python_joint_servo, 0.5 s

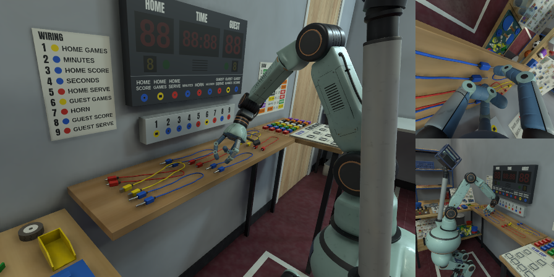R joints 14 13 112 44 63 -132, 404 43 901, -1 60 -80, -1 80 60, 39, tips 0 29 102, 23 14 147, -23 13 146. Torso joints 154. Base. Camera -92 719 1262, 62 -72 -32, -74 -67 5
arm.servo_j([0.253, 0.235, 1.948, 0.762, 1.108, -2.312])
arm.gripper.move(0.039)
arm.move_thumb(0.000, 0.029, 0.102)
arm.move_index(0.023, 0.014, 0.147)
arm.move_middle(-0.023, 0.013, 0.146)
torso.move(0.154)
base.move(0.000, 0.000, 0.000)

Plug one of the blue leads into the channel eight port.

arm.servo_j([0.234, 0.271, 2.000, 0.815, 1.024, -2.358])
arm.gripper.move(0.038)
arm.move_index(0.023, 0.013, 0.146)
